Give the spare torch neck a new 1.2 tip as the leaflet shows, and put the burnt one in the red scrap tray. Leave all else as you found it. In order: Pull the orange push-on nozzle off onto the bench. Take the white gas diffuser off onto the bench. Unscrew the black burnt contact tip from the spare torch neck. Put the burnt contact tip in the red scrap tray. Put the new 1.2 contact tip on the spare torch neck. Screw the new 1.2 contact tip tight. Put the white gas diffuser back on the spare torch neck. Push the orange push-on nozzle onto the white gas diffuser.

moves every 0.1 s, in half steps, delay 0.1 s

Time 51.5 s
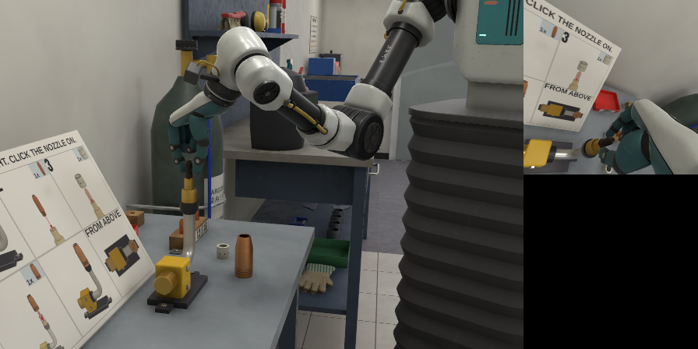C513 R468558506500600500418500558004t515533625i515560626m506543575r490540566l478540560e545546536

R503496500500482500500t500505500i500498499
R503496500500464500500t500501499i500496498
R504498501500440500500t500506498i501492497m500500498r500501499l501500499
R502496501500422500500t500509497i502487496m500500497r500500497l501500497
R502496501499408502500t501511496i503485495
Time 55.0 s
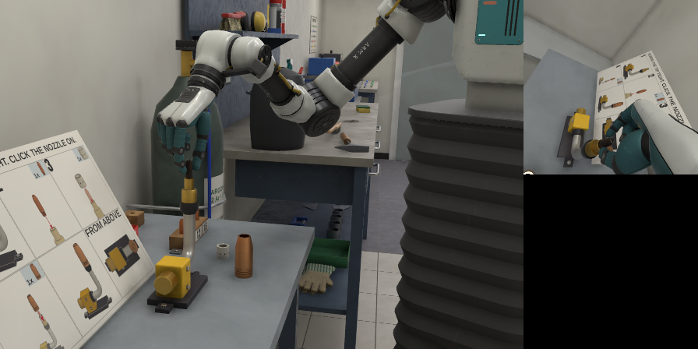C513 R468557506500600499429500430008t515530624i515564626m507543571r490541564l478540557e534545575

R503500500503610500500m500500502
R504498498503612500500m500500502r500500502l501500501
R504498498503618500500m500500502
R504498498503612500500m500501502
R504498498503600500500l500499501
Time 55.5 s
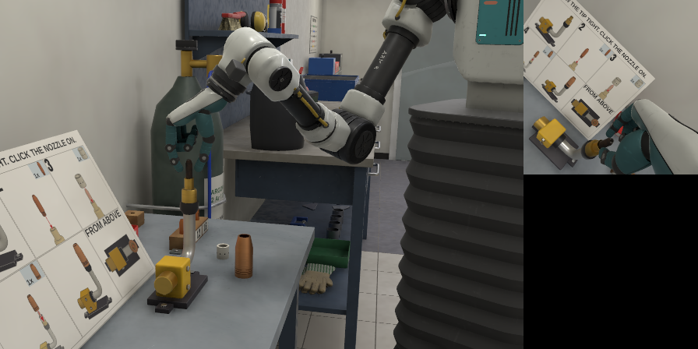C513 R468558506500600498402500522008t515530624i515564626m507543574r490540566l479540559e546549544

R504498498503566500500
R506496499503532500500
hold
R504496501
hold
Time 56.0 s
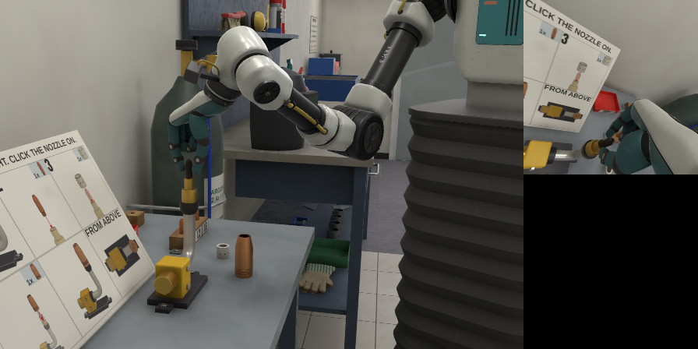C513 R468558506500600500418500558008t515530624i515564626m507544575r490540566l478539560e545546536

hold
Rt500504501i501493500
hold
Rt500504500i501493499
R503496500500496500500t500506499i500498499
